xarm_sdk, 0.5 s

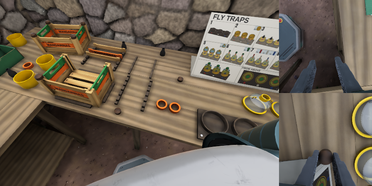R 231 -935 71, 0 0 -100, -65 76 0, 32. L 381 435 218, 0 0 -100, 57 82 0, 46. Base. Head -18 54. Camera 121 -25 560, 55 -18 -81, -32 -95 0
right.set_servo_cartesian([230.7, -934.8, 71.0, -179.8, 0.2, -139.6])
right.set_gripper_position(215)
left.set_servo_cartesian([381.2, 434.8, 217.7, 179.8, -0.1, 145.3])
left.set_gripper_position(303)
base.move(0.0, 0.0, 0.0)
head.move(-18.5, 54.3)

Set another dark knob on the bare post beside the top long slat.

right.set_servo_cartesian([270.0, -797.4, 123.2, -180.0, 0.1, -139.7])
right.set_gripper_position(150)
left.set_servo_cartesian([381.1, 435.1, 217.8, 179.8, 0.0, 145.3])
base.move(-0.1, -0.1, 0.0)
